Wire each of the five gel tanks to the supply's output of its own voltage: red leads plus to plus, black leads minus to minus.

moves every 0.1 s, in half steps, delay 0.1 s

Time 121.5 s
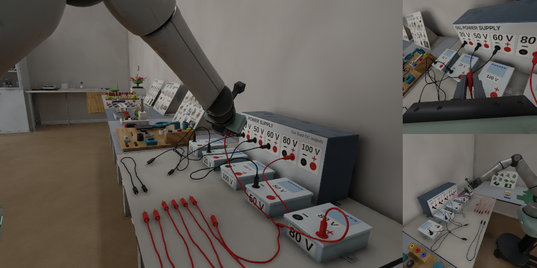C515 R528548445531552579581528449012e461472340

R532516589503538509500e540568545
R525526589503538509500e549588538
R519534587504536508500e537588556
R514538591506536509500e516578580
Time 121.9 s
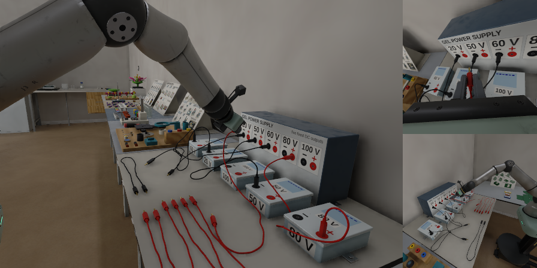C515 R534552465548554569562536430012e469487352

R512540587506536509500e500572594
R516538578503530507500e490568592
R520536564501522506500
R523532542501514503500
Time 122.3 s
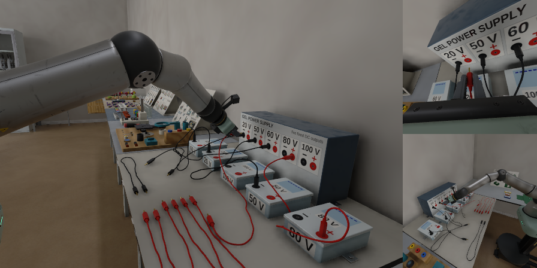C515 R537561483559556558541541419012e468502372

R524526525502508501500
R520516513
R512510508
R506502502
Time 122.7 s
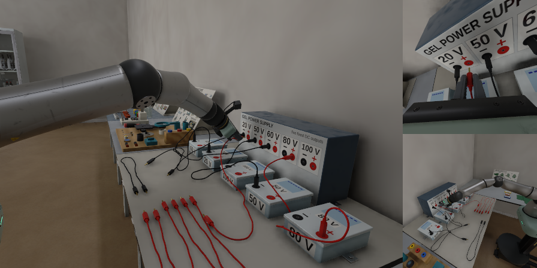C515 R541565488562556555535543417012e467509377

R503502499
hold
hold
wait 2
R503498502
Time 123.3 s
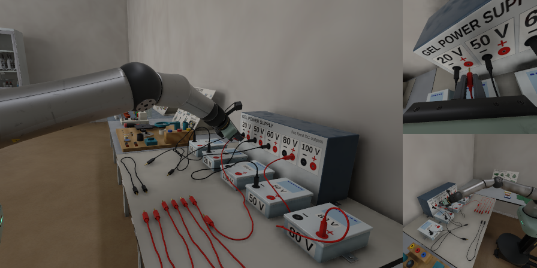C515 R542566488562556555536543417012e467510377

R508498506500502500500
R511498505
R511498505
R510498507
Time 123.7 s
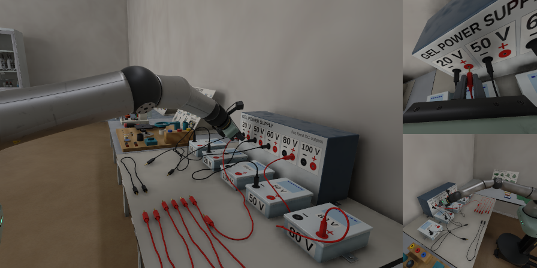C515 R544565489562556555535543417012e466512379

R508500506
R506500502
hold
hold
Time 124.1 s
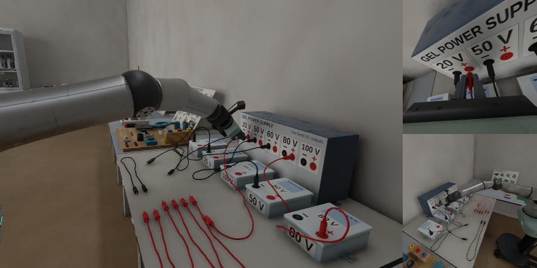C515 R545565490562556555535543417012e466514380

hold
R508500503
R514500504
R517500504501502498500
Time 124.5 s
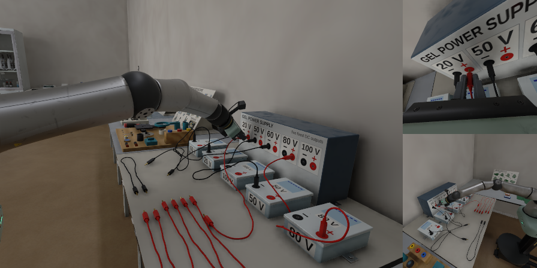C515 R546565491562556555535543417012e466515381

R517498504
R519498503
R524496504
R521496502501502496500
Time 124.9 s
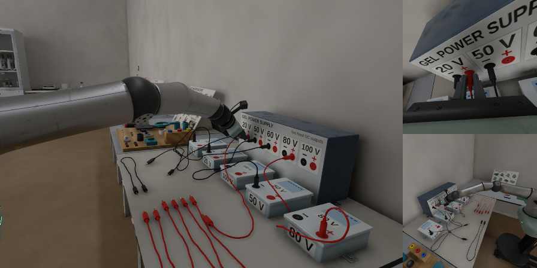C515 R547565491561557555535543417012e465518383

hold
R506498499
R497500498
R497500498501500498500
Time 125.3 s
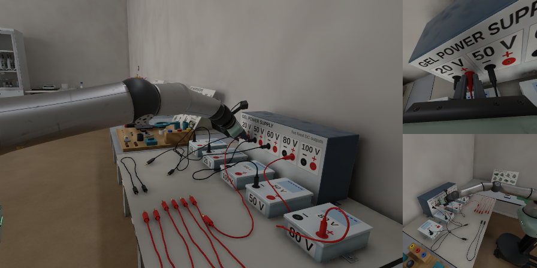C515 R547565491563555555535542416012e465517383

hold
hold
R497500498499502502510
R497500498499502502506
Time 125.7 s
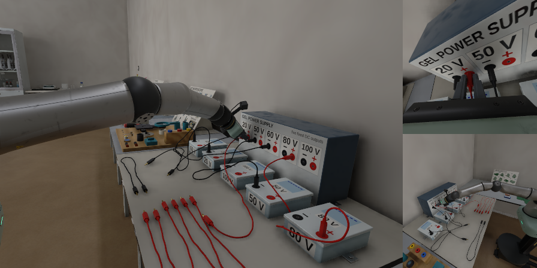C515 R547565491563556555535542417012e465517382

R497500498500500500500
hold
R500498500
R495494497
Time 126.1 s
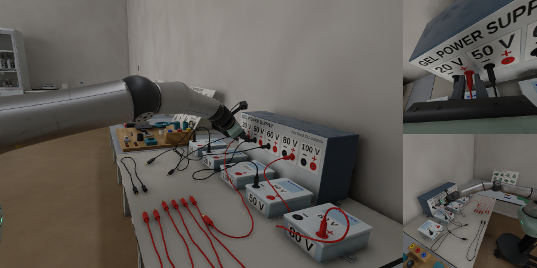C515 R547565491563555555535542417018e465516382

R489490491
R484484477498496499503
R479478462499492497500
R477472444498484496500
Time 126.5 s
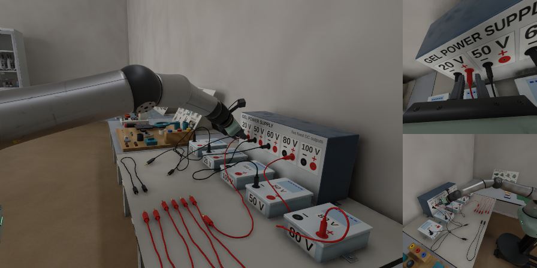C515 R544562486562555556538542418021e467507375

R474472430496474495500
R478472418497468493500
R480474417497466491500
R484480434497472493500
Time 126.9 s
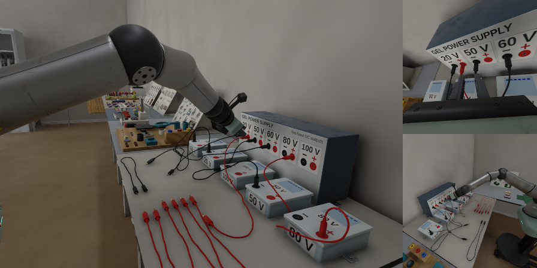C515 R539555469552553567558537427021e471492354

R489486452498478496500
R490490460498482496500
R489492459499482494500e465440503
R485488447499476494500e446422512
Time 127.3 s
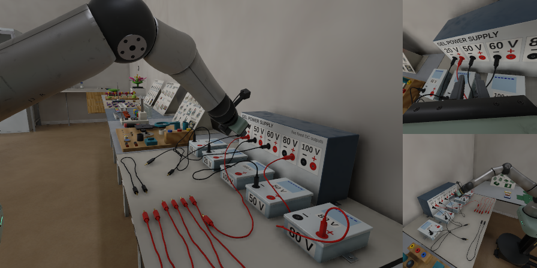C515 R537553459542553574569534436021e467482348

R478480428497470491500e457432486
R470492411496466492500e474454456
R466498413497464491500e484468448
R461504417497464491500
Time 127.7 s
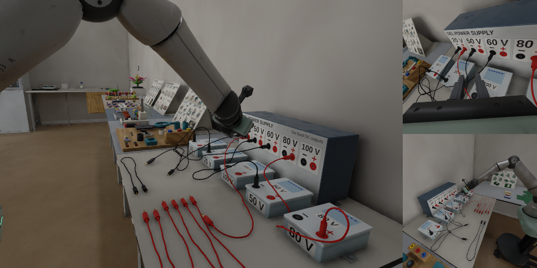C515 R530550442527551581585527455021e460471341

R460506416497464491500
R463512418495462489500
R468522421495462489500
R474534423497464491500
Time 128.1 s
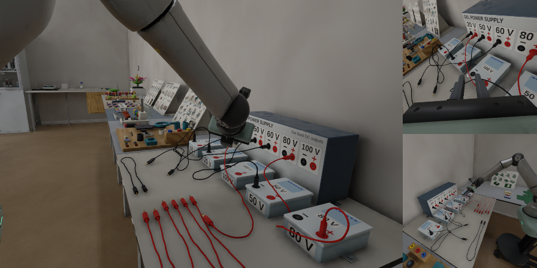C515 R522552423508553585596518479021e459468331

R479546426497464491500
R483554429497462491500
R486558431497462491500
R487558429497464491500
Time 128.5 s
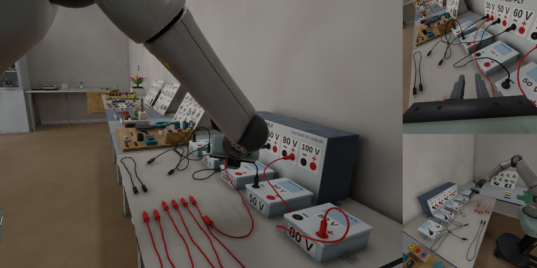C515 R518563407489555583599511506021e464474325

R487558429497464491500
R487558429495464489500
R487560429495464489500
R487554436496466492500
